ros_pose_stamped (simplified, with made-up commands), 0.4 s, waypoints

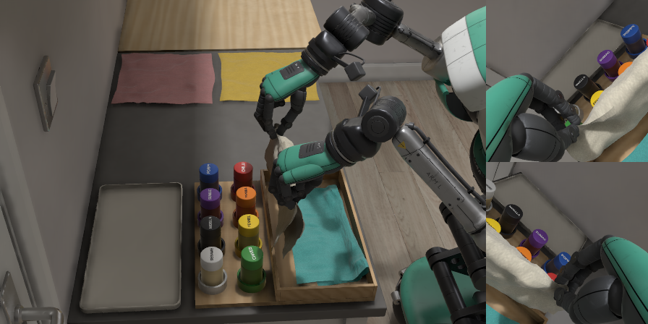R 643 69 180, 8 2 -100, 98 18 8, 0, tips 18 44 122, 24 58 125, 6 55 125, -10 43 56, -22 42 51. L 639 264 180, 7 -2 -100, -97 25 -7, 0, tips 18 -46 121, 24 -58 126, 5 -49 122, -10 -43 56, -22 -42 51. Base. Camera 779 1009 863, -6 -78 -63, -100 7 1
right_pose: {position: {x: 0.6430, y: 0.0687, z: 0.1800}, orientation: {x: 0.639, y: 0.768, z: 0.031, w: 0.025}}
right_gripper: {position: 0.0000}
right_thumb: {thumb_x: 0.0184, thumb_y: 0.0445, thumb_z: 0.1219}
right_index: {index_x: 0.0237, index_y: 0.0582, index_z: 0.1254}
right_middle: {middle_x: 0.0064, middle_y: 0.0553, middle_z: 0.1248}
right_ring: {ring_x: -0.0097, ring_y: 0.0425, ring_z: 0.0558}
right_little: {little_x: -0.0219, little_y: 0.0415, little_z: 0.0511}
left_pose: {position: {x: 0.6391, y: 0.2637, z: 0.1803}, orientation: {x: -0.611, y: 0.791, z: -0.027, w: 0.022}}
left_gripper: {position: 0.0000}
left_thumb: {thumb_x: 0.0181, thumb_y: -0.0462, thumb_z: 0.1214}
left_index: {index_x: 0.0242, index_y: -0.0579, index_z: 0.1259}
left_middle: {middle_x: 0.0049, middle_y: -0.0493, middle_z: 0.1224}
left_ring: {ring_x: -0.0101, ring_y: -0.0427, ring_z: 0.0558}
left_little: {little_x: -0.0219, little_y: -0.0415, little_z: 0.0507}
base: {forward: 0.0000, left: 0.0000, turn_left: 0.000}

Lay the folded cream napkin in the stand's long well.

right_pose: {position: {x: 0.6445, y: 0.0786, z: 0.1771}, orientation: {x: 0.639, y: 0.768, z: 0.032, w: 0.025}}
right_thumb: {thumb_x: 0.0185, thumb_y: 0.0643, thumb_z: 0.1123}
right_index: {index_x: 0.0210, index_y: 0.0435, index_z: 0.1195}
right_middle: {middle_x: 0.0054, middle_y: 0.0433, middle_z: 0.1182}
right_ring: {ring_x: -0.0107, ring_y: 0.0422, ring_z: 0.0560}
right_little: {little_x: -0.0213, little_y: 0.0409, little_z: 0.0517}
left_pose: {position: {x: 0.6411, y: 0.2728, z: 0.1777}, orientation: {x: -0.611, y: 0.791, z: -0.026, w: 0.022}}
left_thumb: {thumb_x: 0.0180, thumb_y: -0.0649, thumb_z: 0.1121}
left_index: {index_x: 0.0208, index_y: -0.0425, index_z: 0.1195}
left_middle: {middle_x: 0.0050, middle_y: -0.0428, middle_z: 0.1186}
left_ring: {ring_x: -0.0106, ring_y: -0.0423, ring_z: 0.0564}
left_little: {little_x: -0.0215, little_y: -0.0413, little_z: 0.0509}
base: {forward: 0.0002, left: 0.0000, turn_left: 0.000}
